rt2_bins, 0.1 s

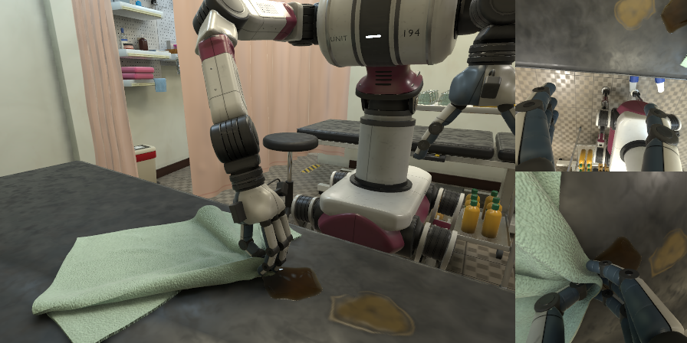R 660 -24 583, 0 34 -94, 0 94 34, 1, tips 0 -18 141, 23 -11 141, 0 1 147, -23 -11 141. L 452 235 774, 0 0 -100, 0 -100 0, 126, tips 0 76 145, 23 -74 147, 0 -74 147, -23 -74 147. Camera 1063 234 908, -77 -56 -30, -58 81 -1

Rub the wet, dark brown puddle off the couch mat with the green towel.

0 128 146 128 128 128 128 255 128 128 128 128 128 128 128 128 128 128 128 128 128 128 128 128 128 128 0 128 128 128 128 128 128 128 128 128 128 128 128
